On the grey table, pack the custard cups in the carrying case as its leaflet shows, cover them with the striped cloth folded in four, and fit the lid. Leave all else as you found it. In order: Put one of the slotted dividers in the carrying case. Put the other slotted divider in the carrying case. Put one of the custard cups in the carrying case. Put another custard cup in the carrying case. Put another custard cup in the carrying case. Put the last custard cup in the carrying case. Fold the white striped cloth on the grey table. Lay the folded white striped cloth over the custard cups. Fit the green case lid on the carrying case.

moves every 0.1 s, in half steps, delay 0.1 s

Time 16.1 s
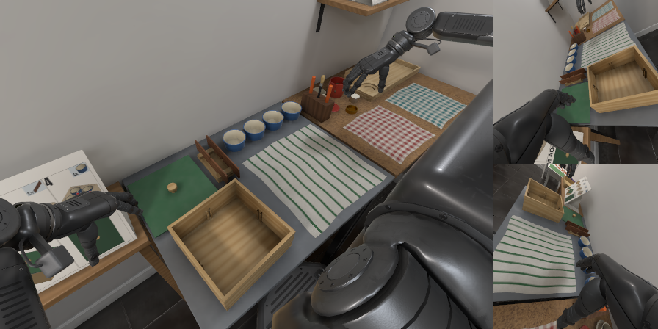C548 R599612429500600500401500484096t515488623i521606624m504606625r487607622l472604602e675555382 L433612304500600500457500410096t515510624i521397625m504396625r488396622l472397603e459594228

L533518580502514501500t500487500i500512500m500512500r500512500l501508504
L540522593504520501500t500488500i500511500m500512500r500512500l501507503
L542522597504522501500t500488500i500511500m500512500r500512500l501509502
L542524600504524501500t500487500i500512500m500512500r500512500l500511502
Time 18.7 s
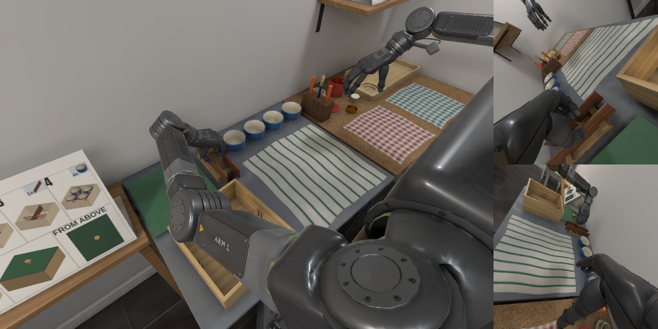C548 R598612430500600500401500484096t515488623i521606624m504606625r487607622l472604602e675555382 L469650389502599513411508455024t515472625i521433625m504434626r488433622l473431609e475600305

hold
L498498496
hold
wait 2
L500510497
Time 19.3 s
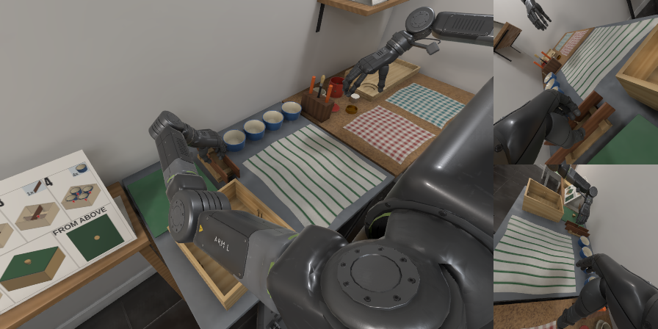C548 R598612430500600500401500484096t515488623i521606624m504606625r487607622l472604602e675555382 L469650389502599513411508455024t515472625i521433625m504434626r488433622l473431609e475600305

L502522497
L502534497
L504538498
L501534498
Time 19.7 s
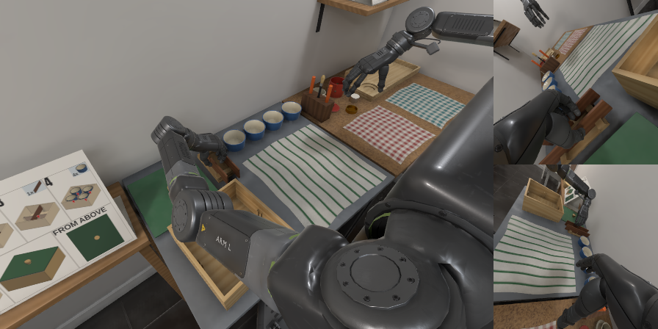C548 R598612430500600500401500484096t515488623i521606624m504606625r487607622l472604602e675555382 L469655389502599513411508455024t515472625i521433625m504434626r488433622l473431609e476601306

L501526498
L500514497
hold
hold
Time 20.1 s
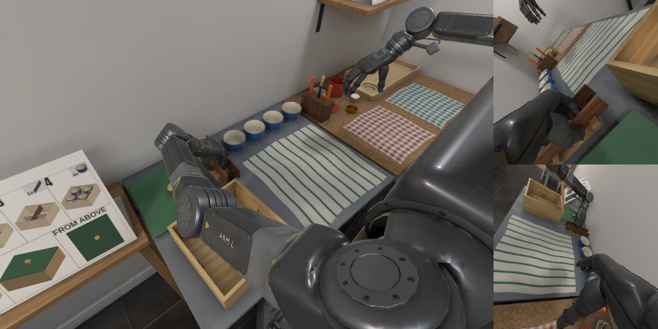C548 R598612430500600500401500484096t515488623i521606624m504606625r487607622l472604602e675555382 L470660389502599513411508455024t515472625i521433625m504434626r488433622l473431609e478601307

hold
Lt500494500i500504500m500506500r500505500l500505500
hold
Li500504500m500506500r500505500l500505500
Lt500495500i500505500m500506500r500505500l500505500
Lt500495500m500506500r500505500l500505500
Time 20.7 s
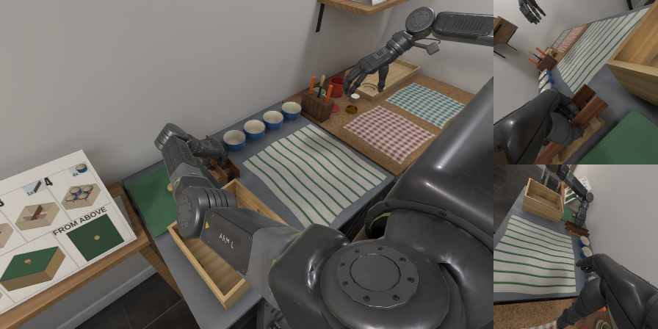C548 R598612430500600500401500484096t515488623i521606624m504606625r487607622l472604602e675555382 L470660389502599513411508455014t515467625i521437625m504439626r488438622l472436609e478601307

Lt500495500i500505500m500506500r500505500l500506500
Lt500495500i500505500m500506499r500505500l500506500
Lt500495500i500505500m500505500r500505500l500506500
Lt500499500i500505500m500501500r500505500l500505500
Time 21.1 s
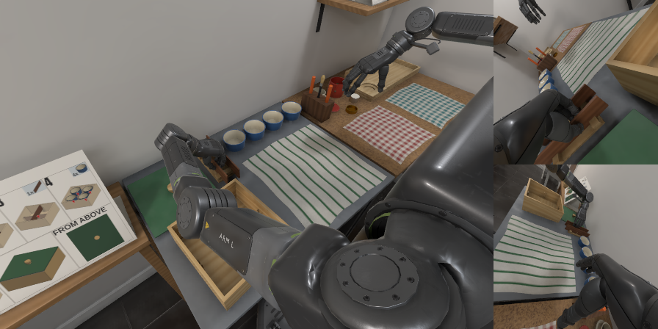C548 R598612430500600500401500484096t515488623i521606624m504606625r487607622l472604602e675555382 L470660389502599513411508455003t515462625i521442625m504446626r488444622l472442609e478601307

Lt500495498i500501499m500502499r500506500l500505500
Lt501489496i500504498m500503498
Lt501484494i499506497m500504497
Lt501483494i499507497m500505497r500503499
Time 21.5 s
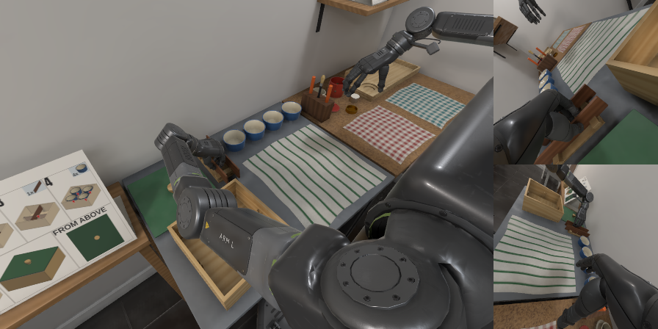C548 R598612430500600500401500484096t515488623i521606624m504606625r487607622l472604602e675555382 L470660389502599513411508455001t515462625i521444625m504447626r487450622l472448610e478601307

hold
Lt501485495
hold
hold
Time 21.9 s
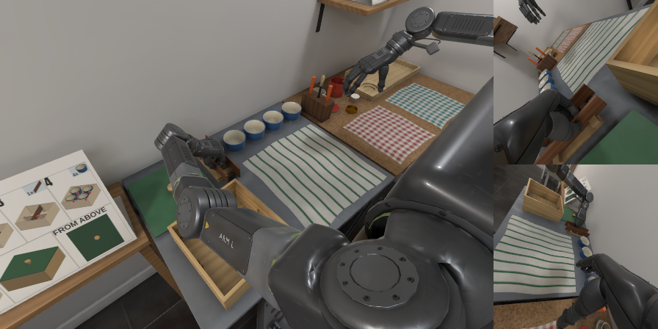C548 R598612430500600500401500484096t515488623i521606624m504606625r487607622l472604602e675555382 L470660389502599513411508455000t515460624i520444625m503447625r487450622l472449609e478601307

L498476499
L498454499
L498424499
L501408496
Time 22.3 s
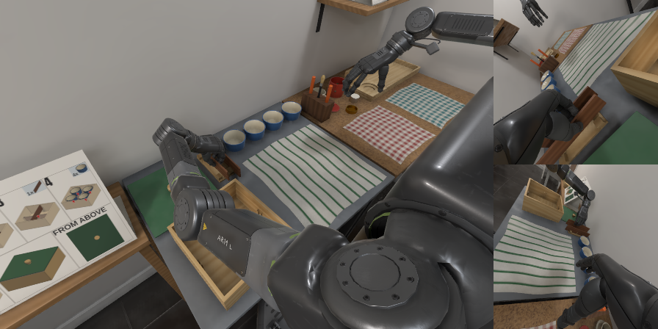C548 R598612430500600500401500484096t515488623i521606624m504606625r487607622l472604602e675555382 L470654389502599513411508455000t515460624i520443625m503447625r487451622l472449609e477601307

L501398488
L502404477500502497500
L504428455500512497500
L505456436498524499500
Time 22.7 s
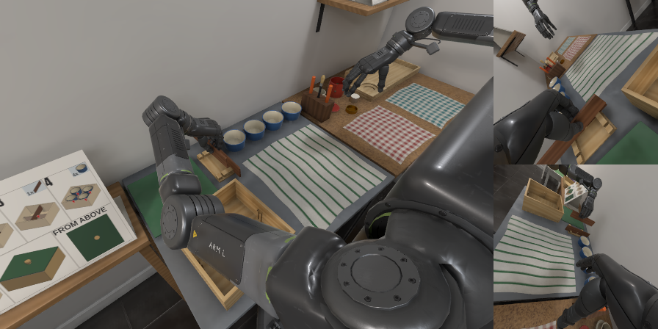C548 R598612430500600500401500484096t515488623i521606624m504606625r487607622l472604602e675555382 L470635387503599513410508456000t515460624i520443625m503447625r487451622l472449609e472599303

L507480425500534500500
L508492423500540500500
L507500425500542500500e483506467
L506504429498542499500t499486495i500508497e477498468
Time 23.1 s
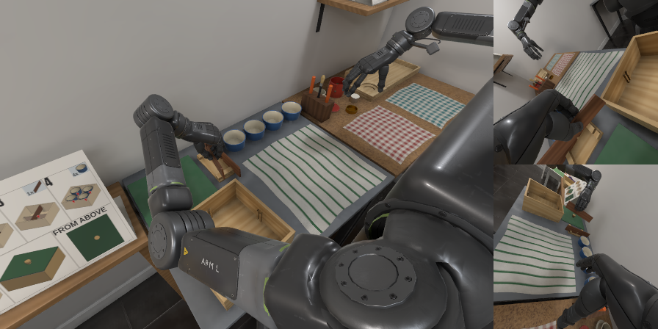C548 R598612430500600500401500484096t515488623i521606624m504606625r487607622l472604602e675555382 L471631372505599512403507479000t515460624i520443625m503447625r487451622l472449609e468601295

L506502432498542499500e470486467
L507502435501542498500e468478466
L505500436501542498500e468472466
L504502438500542500500e470470470
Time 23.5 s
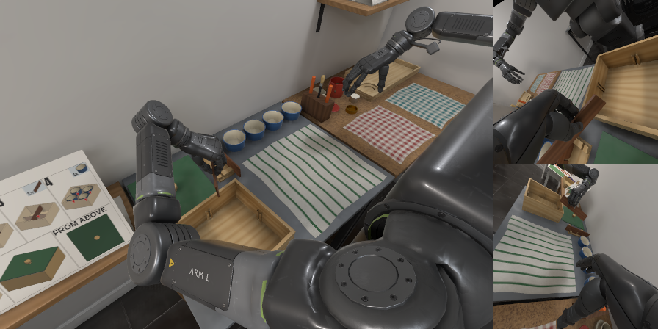C548 R598612430500600500401500484096t515488623i521606624m504606625r487607622l472604602e675555382 L473632359508599510401508508000t515460625i521444625m503447625r487451622l472449609e463599288

L506502439498542499500e472470474
L507502438498542499500e473468472
L507500438498542499500e474466471
L504500438500542500500e475462474
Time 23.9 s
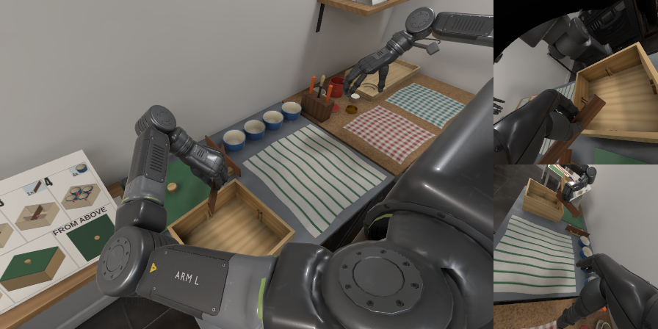C548 R598612430500600500401500484096t515488623i521606624m504606625r487607622l472604602e675555382 L475633346511599507407508536000t515460625i521444625m503447625r487451622l472449609e457593282

L505500436500540500500e476462472
L507500435500540500500e478462473
L506502432500540500500e479460472
L506502429498542499500e480458470
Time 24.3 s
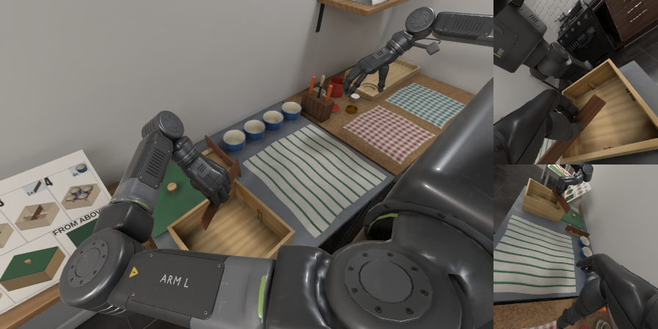C548 R598612430500600500401500484096t515488623i521606624m504606625r487607622l472604602e675555382 L476633334512599504422507562000t515460625i521444625m503447625r487451622l472449609e452586275

L507502428498540499500m501504498r501503498e481456468
L509500429500536500500e484458468
L506500439500528500500e488462473
L504500455500520497500e491470478
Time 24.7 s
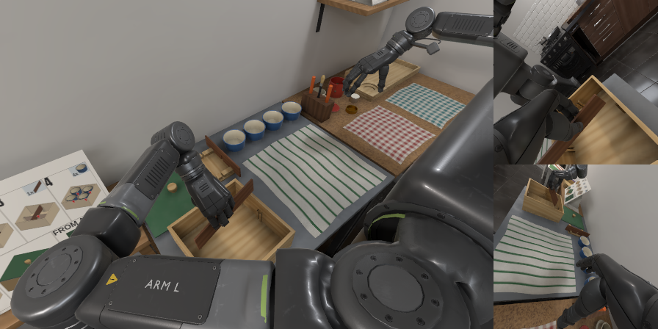C548 R598612430500600500401500484096t515488623i521606624m504606625r487607622l472604602e675555382 L478634319512599500441507580000t515460625i521444625m504447625r487451621l472449609e448577269

L502500474e496482489
hold
hold
hold
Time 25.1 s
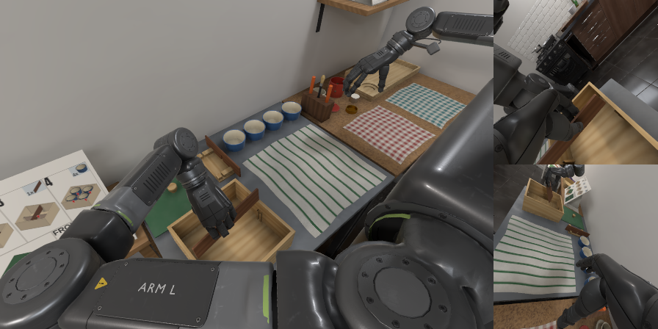C548 R599612429500600500401500484096t515488623i521606624m504606625r487607622l472604602e675555382 L478634315513599499446508584000t515460625i521444625m504447625r487451621l472449609e447573266

hold
hold
L498500499
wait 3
L498502499502504504500
L498504499504508505500
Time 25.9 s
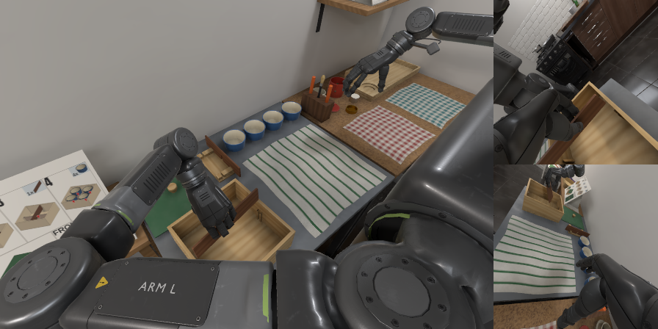C548 R599612430500600500401500484096t515488623i521606624m504606625r487607622l472604602e675555382 L478634315513599499446508584000t515460625i521444625m504447625r487451621l472449609e447573266

L500504497506508505500
L500504497506508505500
L498506496505508506500
L498508496505508506500
